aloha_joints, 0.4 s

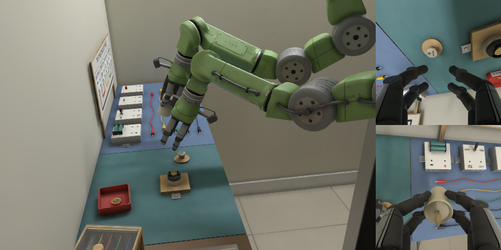R joints 24 -29 73 71 144 111 -149, 497 -383 136, 37 -17 -91, -5 -99 16, 22, tips 18 -19 145, 18 19 146, -18 21 145, -18 -21 145. L joints -50 9 45 49 140 95 87, 499 -217 81, 40 -16 -90, 39 92 1, 37, tips 18 26 147, 18 -27 147, -18 -27 147, -18 26 147. Torso joints 729. Base. Camera 540 681 569, -9 -89 -44, -99 12 -5
[-0.864, 0.155, 0.785, 0.847, 2.440, 1.659, 1.526, 0.30, 0.018, 0.026, 0.147, 0.018, -0.027, 0.147, -0.018, -0.027, 0.147, -0.018, 0.026, 0.147, 0.415, -0.513, 1.276, 1.242, 2.511, 1.929, -2.596, 0.17, 0.018, -0.019, 0.145, 0.018, 0.019, 0.146, -0.018, 0.021, 0.145, -0.018, -0.021, 0.145, 0.729, 0.000, 0.000, 0.000]

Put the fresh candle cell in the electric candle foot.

[-0.880, 0.153, 0.753, 0.846, 2.486, 1.606, 1.509, 0.30, 0.018, 0.027, 0.147, 0.018, -0.027, 0.147, -0.018, -0.027, 0.147, -0.018, 0.027, 0.147, 0.414, -0.514, 1.276, 1.242, 2.511, 1.929, -2.595, 0.06, 0.017, 0.011, 0.130, 0.022, -0.026, 0.117, -0.014, -0.025, 0.114, -0.014, 0.025, 0.114, 0.729, 0.000, 0.000, 0.000]
